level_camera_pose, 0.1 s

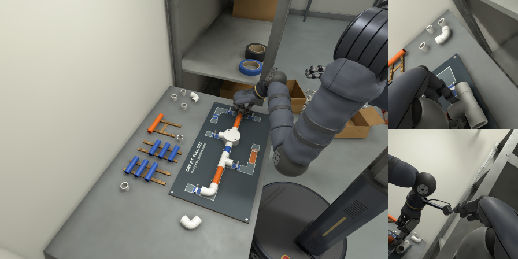R 465 549 736, -86 50 11, -50 -86 6, 96, tips 15 -12 123, 21 106 124, 4 106 125, -13 107 122, -28 104 102. L 194 667 729, 1 100 3, 93 0 -37, 11, tips 15 -28 124, 15 -62 125, 6 -45 63, -10 -43 56, -22 -42 51. Camera 700, -1 73 68, 100 1 0
R616637434414550511450414506096t500500500i500500500m500500500r500500500l500500500 L549667432501600503593500463011t500500500i500500500m500500500r500500500l500500500

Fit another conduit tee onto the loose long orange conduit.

L548668432500600503592501461000t502482495i502517494l501501501
